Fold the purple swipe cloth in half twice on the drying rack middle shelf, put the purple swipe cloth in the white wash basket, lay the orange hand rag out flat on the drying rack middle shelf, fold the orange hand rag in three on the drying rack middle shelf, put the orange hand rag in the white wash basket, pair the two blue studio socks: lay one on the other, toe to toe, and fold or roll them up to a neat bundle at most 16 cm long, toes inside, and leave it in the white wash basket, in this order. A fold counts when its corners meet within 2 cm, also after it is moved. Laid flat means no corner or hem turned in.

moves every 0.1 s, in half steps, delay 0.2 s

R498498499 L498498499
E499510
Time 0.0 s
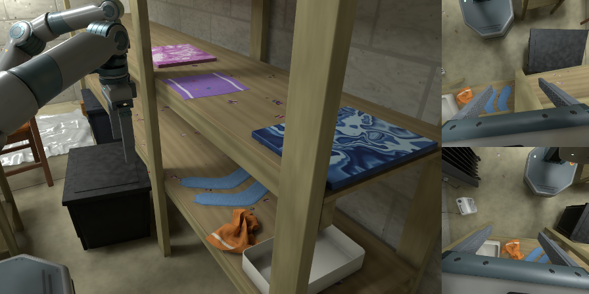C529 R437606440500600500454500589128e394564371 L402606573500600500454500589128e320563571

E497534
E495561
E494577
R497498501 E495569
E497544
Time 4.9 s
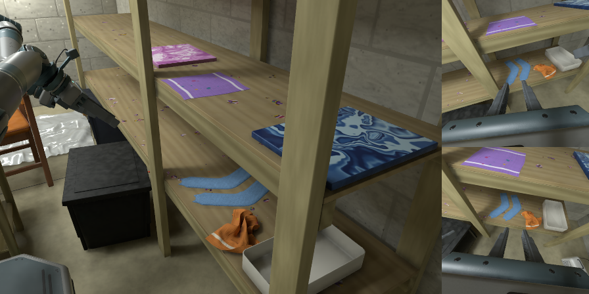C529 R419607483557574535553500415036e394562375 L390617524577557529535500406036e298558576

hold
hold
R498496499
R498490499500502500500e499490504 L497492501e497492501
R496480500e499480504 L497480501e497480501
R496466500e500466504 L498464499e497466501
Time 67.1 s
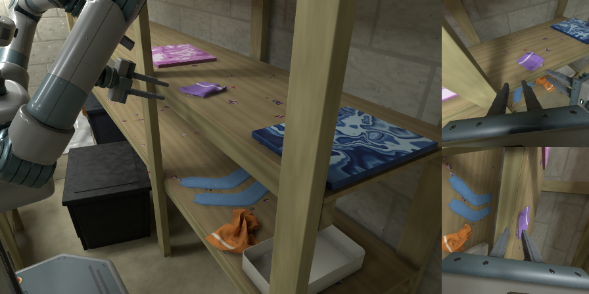C529 R453596525577543548535410524034e447517442 L421568557575564514518499402036e309542603

R575486555479480527496
R581500558481480524500
R581506558482480522497e549552510
R576510553483480520500
R566512546484482519500
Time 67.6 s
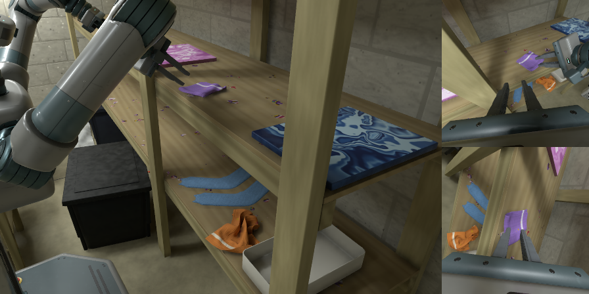C529 R469590535556567548550426545027e462525426 L421568557575564514518500402036e309542603

R548518534489488512500
R528526519495494506500
R512532506
R504532500
R501522498
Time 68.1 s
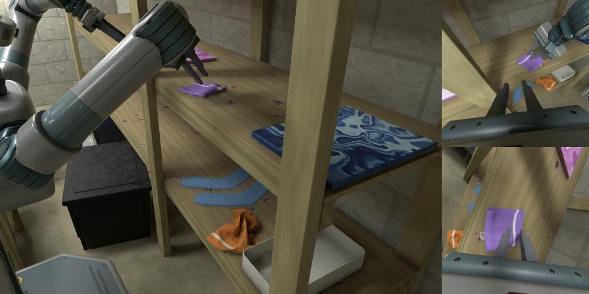C529 R483594545541579545553439558024e470534431 L421568557575564514518500402036e309542603

hold
hold
hold
R490500488500514500500
R480500478500526500500e472470519
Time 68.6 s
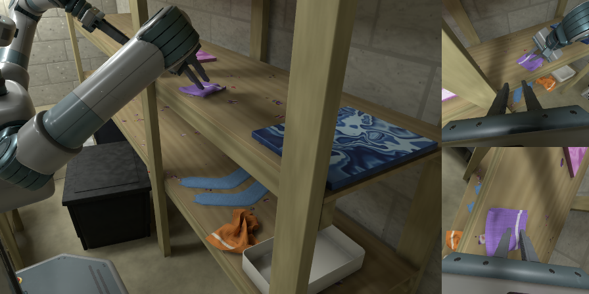C529 R483598545542579546553438558024e471536431 L421567557575564514518500402036e309542603

R470500471500536500500
R465500468500538500500
R464500465500534500500
R462500465500524500500
R460500464500514500500
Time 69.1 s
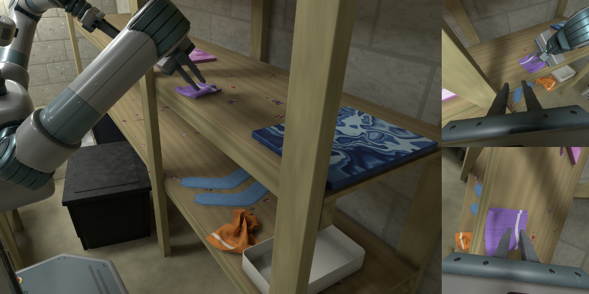C529 R479598541549579538563438547024e466531434 L421567557575564514518500402036e309542603

R458496464
R466476474505502491500
R473454479509500482511
R457452473517500473500e450454483
R433464461519500467515
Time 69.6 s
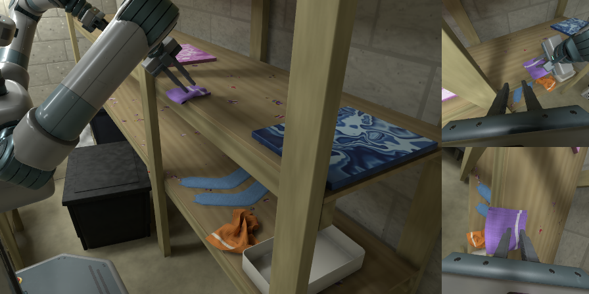C529 R471597535554577533567437539024e461525434 L421568557575564514518500402036e309542603

R416486450521500464500
R413506446522500462514
R427536453525502457500
R446556465526500455500
R467546481519500467500e444502613
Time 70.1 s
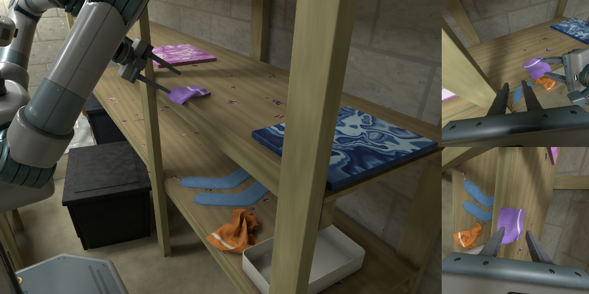C529 R457591527571556542548417529061e448515433 L421567556575564514518500402036e309542603

R484524492e469504565
R496504495505500496500
hold
hold
R520514513501504498500
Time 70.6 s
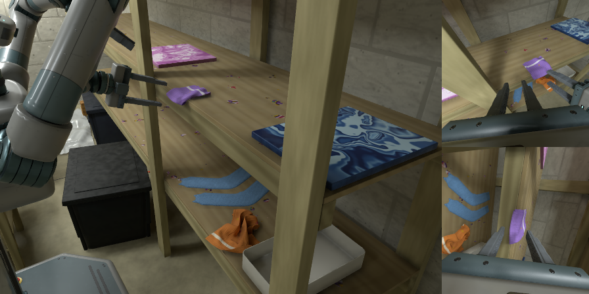C529 R450599523581534548529406518061e437513451 L421568557575564514518499402036e309541603

R539526529502506496503
R549532537505506496500e526536545
R549526532e524532533
R542514524502502496500
R537502519
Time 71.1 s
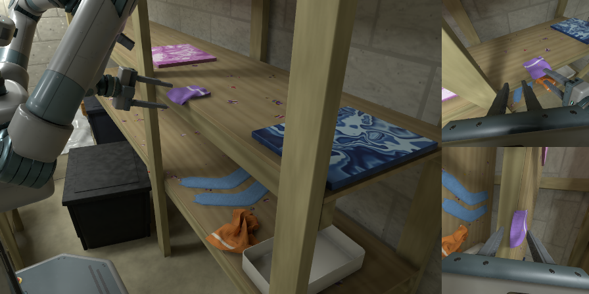C529 R455603527583532546528405516064e440517456 L421568557575564514518500402036e309542603

R534500518
R530498516
R520498510
R509498505
R504498500
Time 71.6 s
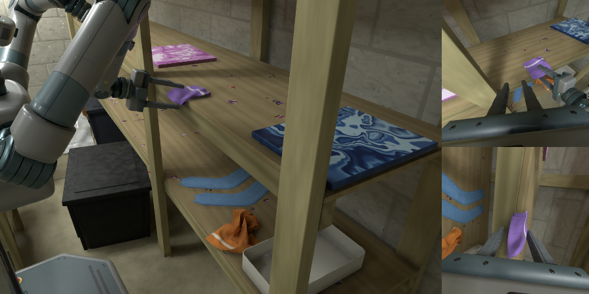C529 R464605532583531546527405515064e444521458 L421567557575564514518500402036e309541603

hold
hold
R501498498
R497498496503500499483
R494494495
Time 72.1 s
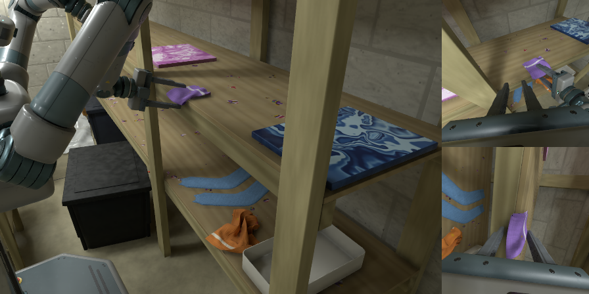C529 R464605532583532546527405516064e445521457 L421567557575564514518500402036e309542603

R496482495504500497481
R494482495
R496478495503502499490
R494482495501502498484
R492482494501500498486
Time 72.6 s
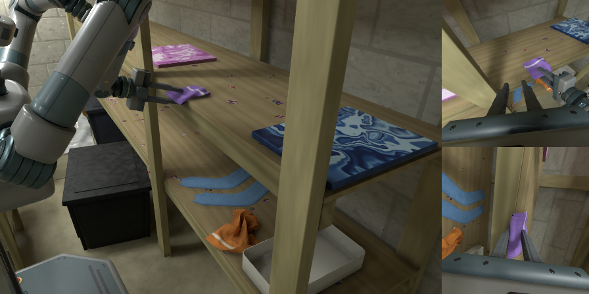C529 R463604532583531546527405515030e444520457 L421567557575564514518500402036e309542603

R490486493
R489492490e490492497
hold
hold
hold
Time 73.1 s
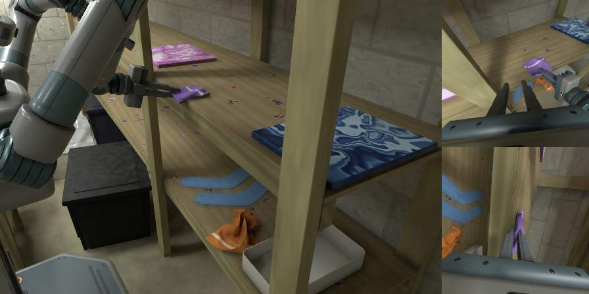C529 R462601531583531546527405515010e443518455 L421568557575564514518500402036e309542603

R499498497500500500495
R499498497500500500495
hold
hold
hold
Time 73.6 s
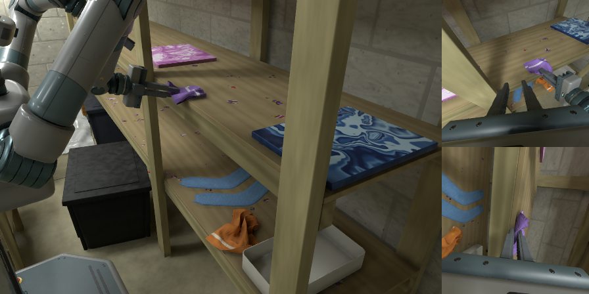C529 R461601531583531546527405515008e442518455 L421568557575564514518500402036e309542603

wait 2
R506474501496498507500
R513448505493496514500
R513426505490496520500
R509418500489496521500e508472398
R502414496488496523500e498474404
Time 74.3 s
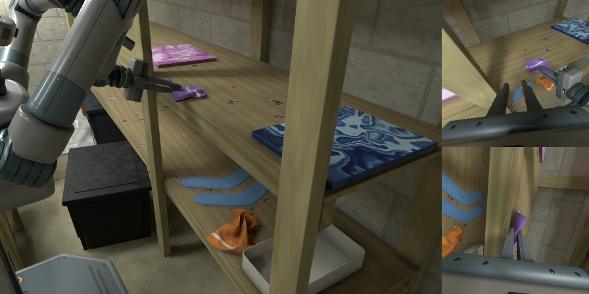C529 R463596531581536546531407518008e443516450 L421568557575564514518499402036e309542603

R498414487488498523500
R500424470489498521500
R509438448492498516500
R524458420494500511500
R535474399496500507500e551532389
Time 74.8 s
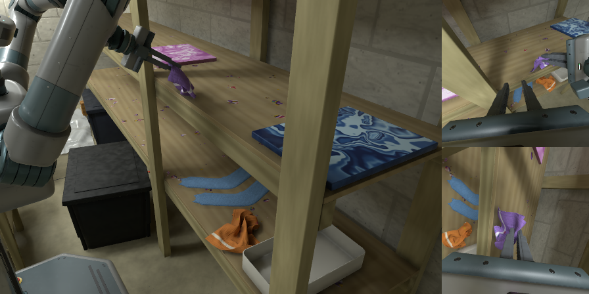C529 R463579529573553543546415527008e443511428 L421568557575564514518499402036e309542603

R542484384497500505500e557546377
R547492375e556556371
R548492374498500504500e557570369
R548494374498502504500e548576369
R548494374498502504500e538582371
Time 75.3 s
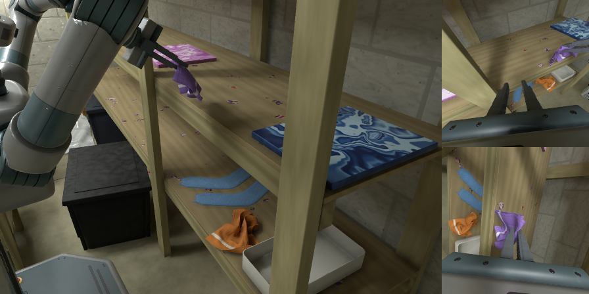C529 R472574506570558542550419530008e453517403 L421568557575564514518500402036e309542603

R548496374496502503500e536594374
R548496374
R549498375
R550500377503500495500e515620384
R548502376505500491500
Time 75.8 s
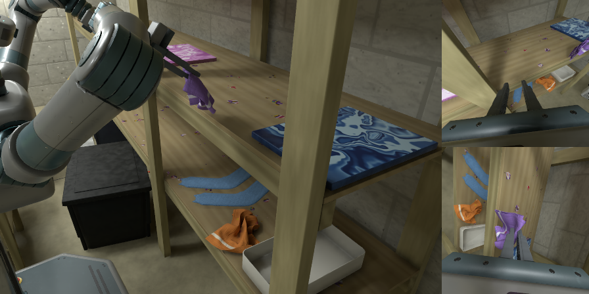C529 R482573479568560541552420531008e462537373 L421567556575564514518500402036e309542603

R551504376506502488500
R551504376507502486500
R550504377507502486500
R549504379507502486500
R551506380507502486500
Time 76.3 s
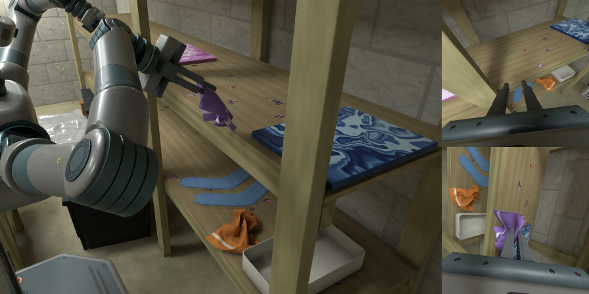C529 R494574451572553544546415527008e462565347 L421567556575564514518500402036e309542603

R548506385507502486500
R533504418
hold
R501498489501500498500
R497496501
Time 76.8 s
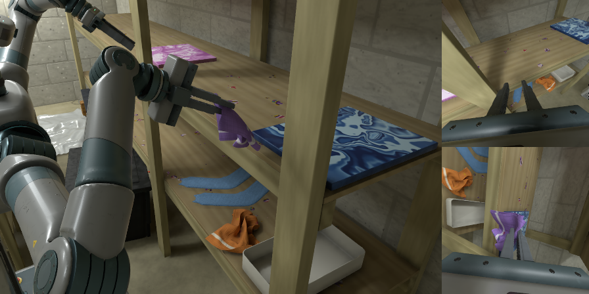C529 R504575428577544546538410522008e452595330 L421567556575564514518500402036e309542603

hold
hold
hold
hold
R497498501
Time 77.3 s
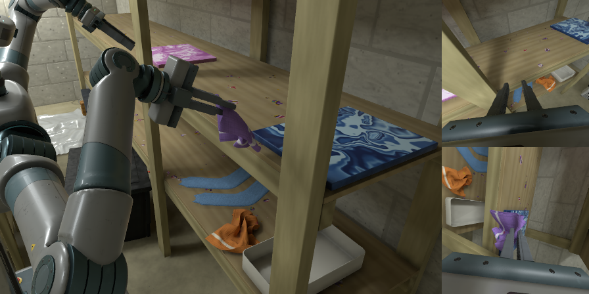C529 R504575428577544546538410522008e451597329 L421567556575565514518500402036e309542603

R497502501 L497504501
R497510501e502508501 L497510501e497508496
R497518501e502518501 L497518501e497518496
R497526501e502528501 L498526499e497528496
R497532501e502534501 L498534499e501536498
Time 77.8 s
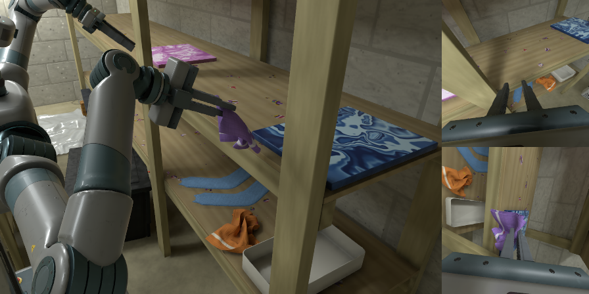C529 R504576428577544546538410522008e451597329 L421569556575565514518500402036e309542603

R498540499e502542501 L497542501e500544500
R496548498e500548500 L496548500e500550500
R496554498e500554500 L496554500e501554503
R497562501e498558499 L498562499e503556504
R497558501e498556499 L498560499e503556504
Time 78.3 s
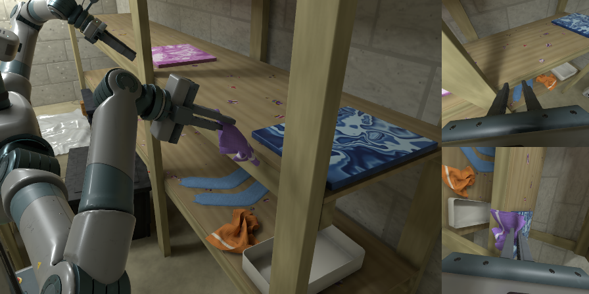C529 R504586428577544546538410522008e451605329 L421578556575565514518500402036e308550602

R497554501e500552500 L497554501e502554501
R497550501e502550501 L497550501e502554501
R498550499e502550501 L497550501e500552500
R498548499e502550501 L497552501e502552501
R498546499e502548501 L498548499e500550500
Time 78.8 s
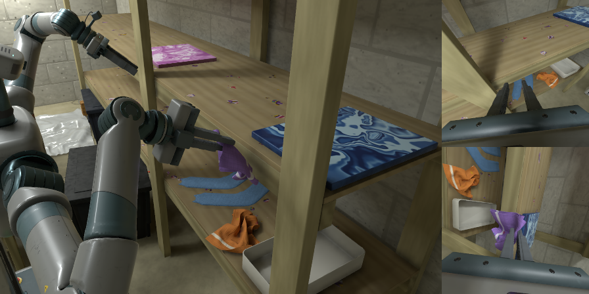C529 R504598428577544546538410522008e451618329 L421591556575564514518500402036e309562603

R496548500e502550501 L498548499e502552501
R497550501e502550501 L498550499e502552501
R497550501e502550501 L497550501e502552501
R498548499e502548501 L497548501e500550500
R498546499e502548501 L497546501e500550500
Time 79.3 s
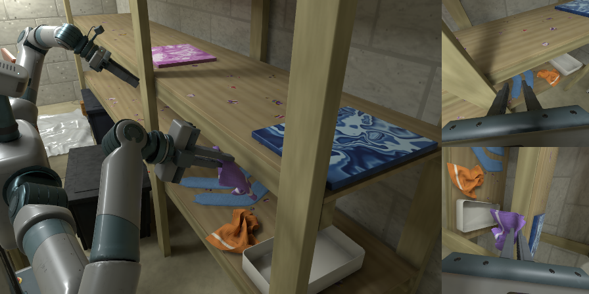C529 R504610428577544546538410522008e451629329 L421602556575564514518500402036e309574603

R498548499e500550500 L496550500e500552500
R497548501e502548501 L496550498e502552501
R497548501e502548501 L498550499e502552501
R497546501e502548501 L498548499e500550500
R498548499e502548501 L497548501e500550500
